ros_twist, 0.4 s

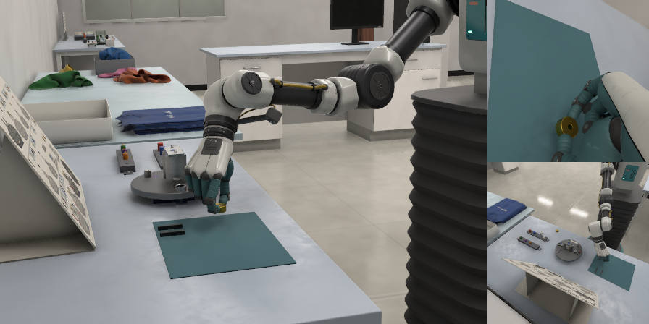R 655 -35 25, 0 0 -100, 65 76 0, 8, tips 18 30 106, 18 64 108, 6 44 64, -10 41 57, -21 41 51. Base. Camera 1051 1013 407, -38 -89 -25, -92 40 -2

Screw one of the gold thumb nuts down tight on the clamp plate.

twist: {linear: {x: 0.014, y: -0.163, z: 0.097}, angular: {x: 0.00, y: -0.01, z: -0.29}}
gripper: {position: 0.000}
thumb: {thumb_x: 0.000, thumb_y: 0.000, thumb_z: 0.000}
index: {index_x: 0.000, index_y: 0.000, index_z: 0.000}
middle: {middle_x: 0.000, middle_y: 0.003, middle_z: -0.001}
ring: {ring_x: -0.002, ring_y: 0.004, ring_z: -0.004}
little: {little_x: -0.001, little_y: 0.003, little_z: -0.001}
cmd_vel: {linear: {x: 0.000, y: 0.000}, angular: {z: 0.000}}
